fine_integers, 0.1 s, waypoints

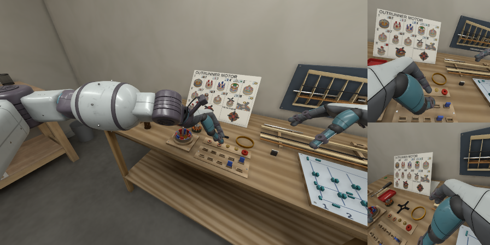R 773 -146 177, -18 65 -74, 97 26 -1, 119, tips 21 -14 152, 30 130 154, 6 130 155. L 672 110 123, 13 -65 -75, -98 -22 2, 3, tips 21 -41 153, 24 -75 155, 8 -54 93. Base. Head 29 32. Camera 251 43 445, 74 40 -54, 48 -88 0
77314,-14569,17728,-15210,-19666,-5780,11900,2131,-1362,15190,2993,12963,15359,576,13028,15450,67222,11039,12326,20123,-16023,7511,255,2117,-4126,15288,2414,-7454,15504,806,-5389,9258,0,0,0,4975,5668

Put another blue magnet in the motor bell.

77307,-14641,17716,-15326,-19725,-5786,11900,2125,-1353,15192,2996,12955,15362,572,13023,15453,65974,7225,10242,19794,-16341,7391,266,2134,-4177,15291,2389,-7313,15503,800,-5391,9272,38,31,1,4815,5672
